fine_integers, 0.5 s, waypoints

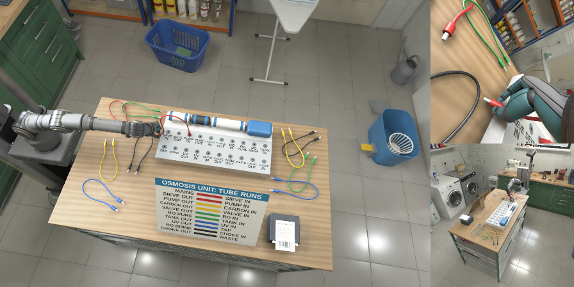R 641 83 27, 22 -10 -97, 6 99 -9, 2, tips 12 27 104, 13 47 105, 5 37 56. Base. Camera 986 -508 1191, -5 45 -89, 99 14 2
64072,8305,2715,750,29163,-1376,239,1234,2723,10394,1349,4737,10477,540,3706,5603,0,0,0

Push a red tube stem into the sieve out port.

63889,8364,4857,759,29090,-1325,0,1528,4964,9511,1730,2777,9492,542,3761,5350,3,-7,0
